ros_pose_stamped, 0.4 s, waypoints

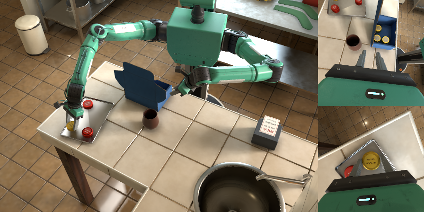R 795 -496 49, 31 -18 -93, -48 -87 1, 55. L 584 1 225, -14 -63 -77, -97 23 -1, 30. Base. Camera 1676 276 1404, -62 -20 -75, -28 96 -2
right_pose: {position: {x: 0.7954, y: -0.4959, z: 0.0490}, orientation: {x: 0.952, y: -0.245, z: 0.177, w: 0.048}}
right_gripper: {position: 0.0549}
left_pose: {position: {x: 0.5838, y: 0.0010, z: 0.2247}, orientation: {x: 0.583, y: -0.736, z: 0.216, w: 0.266}}
left_gripper: {position: 0.0299}
base: {forward: 0.0000, left: 0.0000, turn_left: 0.000}

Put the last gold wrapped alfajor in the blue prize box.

right_pose: {position: {x: 0.7174, y: -0.4952, z: 0.0981}, orientation: {x: 0.952, y: -0.245, z: 0.179, w: 0.049}}
right_gripper: {position: 0.0488}
left_pose: {position: {x: 0.5828, y: 0.0018, z: 0.2253}, orientation: {x: 0.588, y: -0.732, z: 0.219, w: 0.265}}
base: {forward: 0.0001, left: -0.0002, turn_left: 0.000}
